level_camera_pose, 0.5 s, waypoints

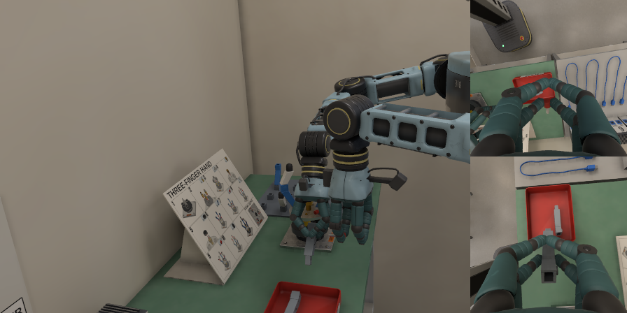R 135 497 928, -16 90 -41, -91 2 42, 0, tips 19 -9 128, 19 3 127, -19 15 131, -19 -16 131. L 178 383 695, 1 100 0, -51 0 -86, 0, tips 19 5 130, 19 -5 130, -19 -14 131, -19 9 131. Base. Camera 674, -3 29 96, 100 10 0
R534624482484590459409502542000t500500500i500500500m500500500r500500500 L544596424501600500449500414000t500500500i500500500m500500500r500500500 B500500500

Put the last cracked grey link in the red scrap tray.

R531639466473567431407500536000t500504498i500494497m500480491r500519491 Lt500490495i500515491m500519491r500480490
